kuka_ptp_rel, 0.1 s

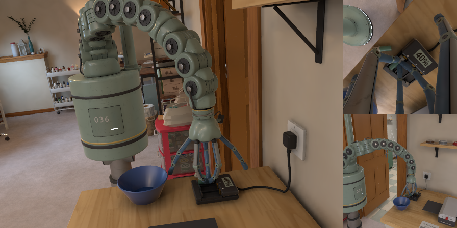R joints -11 25 -20 13 13 17 50, 469 331 31, 0 0 -100, 99 -15 0, 6, tips 0 -11 190, 115 -37 183, 4 6 191, -5 8 191, -116 -38 183. Torso joints 325. Camera 1218 210 488, -95 4 -31, 8 99 -11

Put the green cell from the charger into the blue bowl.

GRIP(0.0)
SET_thumb({thumb_x 0.0, thumb_y 1.1, thumb_z -1.0})
SET_index({index_x -2.9, index_y 1.6, index_z 1.8})
SET_middle({middle_x 0.0, middle_y -1.0, middle_z -1.0})
SET_ring({ring_x 0.0, ring_y -1.0, ring_z -1.0})
SET_little({little_x 1.8, little_y -0.4, little_z 0.2})
